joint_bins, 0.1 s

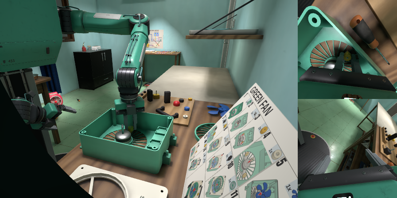R joints -20 6 -17 126 -126 92 -121, 268 -4 792, -13 81 -57, 60 52 61, 110. L joints 87 21 -119 91 86 -60 -154, 574 82 792, 0 -1 -100, 71 70 0, 23. Torso joints 654. Base. Camera 922 -406 1153, -44 82 -37, 88 47 -1

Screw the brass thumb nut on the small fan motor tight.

128 128 128 128 128 128 128 255 128 128 128 128 128 128 128 76 128 128 128 128
